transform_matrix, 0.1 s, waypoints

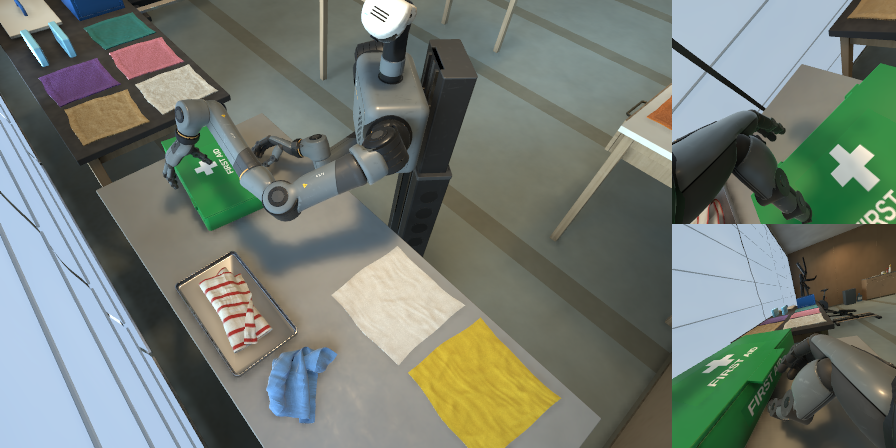R 452 -83 62, 78 28 -57, 44 -88 18, 40, tips 17 18 124, 26 75 125, 6 75 125, -15 76 121. L 646 50 153, -25 -9 -96, -92 -30 26, 96, tips 17 13 122, 29 -106 123, 6 -107 125, -18 -107 121. Base. Camera 293 1003 1106, -7 -60 -80, -100 7 3
right matrix: 0.447 0.445 0.776 0.452 0.393 -0.877 0.276 -0.083 0.803 0.182 -0.567 0.062; gripper: 0.040; thumb: 0.017 0.018 0.124; index: 0.026 0.075 0.125; middle: 0.006 0.075 0.125; ring: -0.015 0.076 0.121
left matrix: 0.315 -0.916 -0.248 0.646 -0.949 -0.302 -0.091 0.050 0.008 0.264 -0.964 0.153; gripper: 0.096; thumb: 0.017 0.013 0.122; index: 0.029 -0.106 0.123; middle: 0.006 -0.107 0.125; ring: -0.018 -0.107 0.121
base: 0.000 0.000 0.000

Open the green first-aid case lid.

right matrix: 0.478 0.411 0.776 0.452 0.323 -0.904 0.280 -0.082 0.817 0.117 -0.565 0.057; ring: -0.015 0.075 0.121
left matrix: 0.340 -0.901 -0.268 0.645 -0.940 -0.324 -0.102 0.049 0.005 0.287 -0.958 0.146; index: 0.029 -0.107 0.123; middle: 0.006 -0.108 0.124
base: -0.001 0.000 0.000
